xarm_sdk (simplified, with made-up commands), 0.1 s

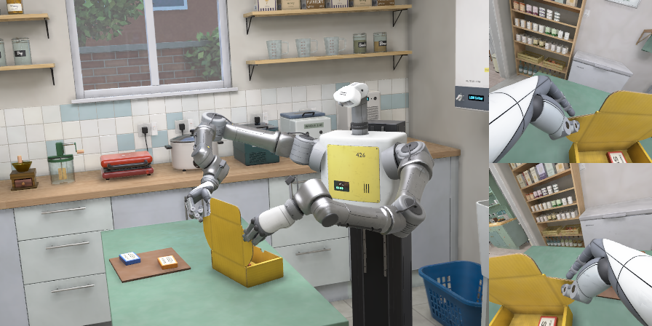R 698 -266 170, 40 63 -67, 85 -53 0, 4, tips 16 36 134, 17 65 136, 7 47 80, -11 44 72. L 800 -2 172, -14 -73 -67, -98 19 0, 3, tips 16 -37 134, 17 -64 136, 7 -47 80, -11 -43 71. Base. Camera 2143 1005 713, -78 -59 -19, -59 80 -6
right.set_servo_cartesian([698.0, -266.2, 170.4, 179.8, -48.0, 58.1])
right.set_gripper_position(30)
right.move_thumb(16.2, 36.0, 134.1)
right.move_index(16.8, 64.6, 135.5)
right.move_middle(6.8, 47.1, 80.2)
right.move_ring(-10.7, 43.7, 71.7)
left.set_servo_cartesian([800.2, -2.0, 172.0, -179.8, -47.6, -101.2])
left.set_gripper_position(21)
left.move_thumb(16.3, -37.0, 134.3)
left.move_index(17.0, -64.4, 135.6)
left.move_middle(6.6, -47.2, 80.0)
left.move_ring(-10.7, -43.3, 71.4)
base.move(0.0, 0.0, 0.0)

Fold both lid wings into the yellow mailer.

right.set_servo_cartesian([698.7, -260.8, 166.1, 179.9, -48.1, 54.0])
right.set_gripper_position(5)
right.move_thumb(17.1, 40.0, 134.1)
right.move_index(17.8, 59.6, 135.5)
right.move_middle(6.6, 47.0, 80.4)
right.move_ring(-10.7, 43.2, 71.5)
left.set_servo_cartesian([798.5, -7.0, 167.8, -179.9, -47.6, -99.1])
left.set_gripper_position(0)
left.move_thumb(17.3, -41.0, 134.3)
left.move_index(18.1, -59.4, 135.6)
left.move_middle(6.3, -47.2, 80.3)
left.move_ring(-11.4, -43.4, 71.1)
